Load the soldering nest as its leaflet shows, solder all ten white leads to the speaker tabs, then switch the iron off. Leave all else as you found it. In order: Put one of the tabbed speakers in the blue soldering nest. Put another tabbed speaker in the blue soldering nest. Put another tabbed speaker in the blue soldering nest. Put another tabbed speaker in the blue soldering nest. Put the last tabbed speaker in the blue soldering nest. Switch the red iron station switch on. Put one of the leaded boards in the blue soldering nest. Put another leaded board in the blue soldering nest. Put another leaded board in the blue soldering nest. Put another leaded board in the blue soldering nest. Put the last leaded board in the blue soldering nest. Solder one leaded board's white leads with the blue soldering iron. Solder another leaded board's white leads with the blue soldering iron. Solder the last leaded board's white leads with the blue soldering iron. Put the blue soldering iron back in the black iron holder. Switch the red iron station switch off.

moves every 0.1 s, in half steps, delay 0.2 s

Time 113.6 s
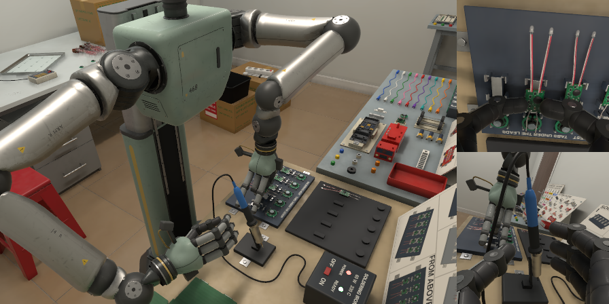C535 R492647386574489566557459429038t500471645i523527646m500527646r477527647e394585356 L521670441499600498559502581011t500516628i523396628m500487630r477407637e575569484

L501508503498498499500
L502518504498496499500
L502520504
L501514503
L499512502e498504496
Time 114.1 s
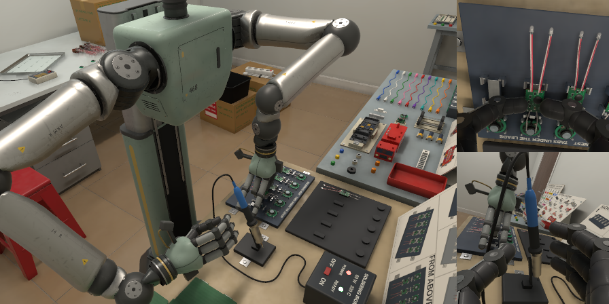C535 R492647386574489566557459429038t500471645i523527646m500527646r477527647e394585356 L522673441500600497558502582011t500516628i523396628m500487630r477407637e575571484

Re504500498 L499510502e496502495
hold
L501502503
hold
Lr500494495
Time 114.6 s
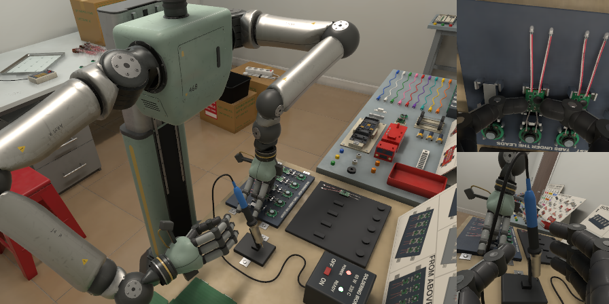C535 R492647386574489566557459429038t500471645i523527646m500527646r477527647e395585356 L521676441499600497558503582011t500516628i523396628m500487630r477407637e575572483

Lm500502499r500495496
Lt500499500m500501500r500499499
Lt500501500m500499500r500501501
hold
Lt500502500m500498500
Lt500502500
Lt500504500m500496500
Lt500506500m500493500r500496497
Lt500505501i500501500r500493495
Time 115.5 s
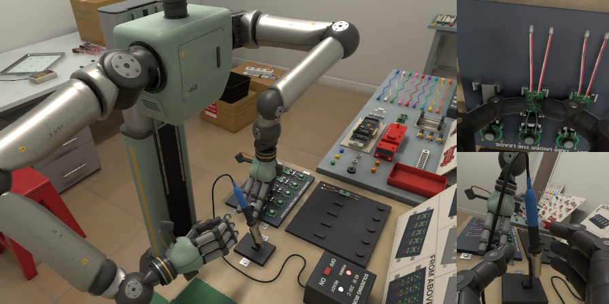C535 R492647386574489566557459429038t500471645i523527646m500527646r477527647e395585356 L522676441499600497558503582015t500518628i523396628m500485630r477408638e575572483

Li500501501
Lr500495496
hold
Lr500496497
Lr500496496
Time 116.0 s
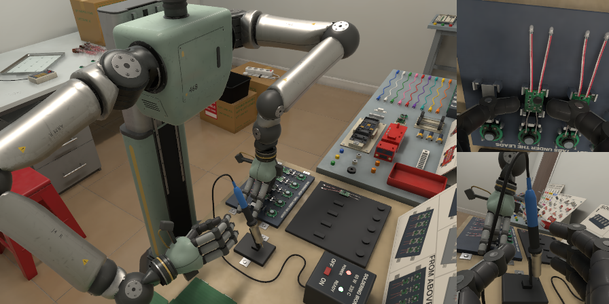C535 R492647386574489566557459429038t500471645i523527646m500527646r477527647e395585356 L522676441499600497558503582026t500523628i523397629m500479630r477402633e575572483

Lr500497497
Lt500500501r500496497
L499496502
L498484503r500497497
L501468503r500499499
L512452503
